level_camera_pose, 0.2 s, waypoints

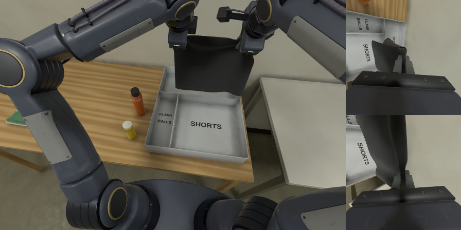R 212 270 466, 9 74 66, 10 -67 74, 11. L 25 269 491, 9 75 66, 10 -66 74, 8. Base. Head 8 55. Camera 778, 0 82 57, 100 0 0
R553567366509574566510433574011 L506567373509575566510434574008 B500500500 E500500

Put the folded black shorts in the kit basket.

R555570368509575566510434574007 L508570375509575565510434575005 E499500
